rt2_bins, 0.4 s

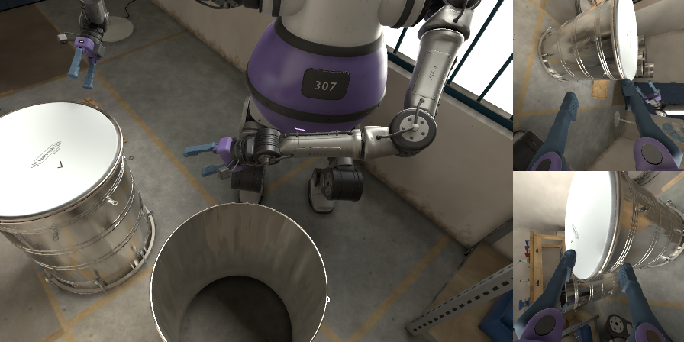R 29 -737 615, 86 -8 -50, -50 5 -86, 70. L 310 -312 604, -8 -86 -50, -4 -49 87, 70. Camera 863 -157 1305, -61 0 -79, -7 100 6

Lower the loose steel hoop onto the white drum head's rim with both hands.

0 122 129 141 128 128 128 76 128 128 128 128 128 128 76
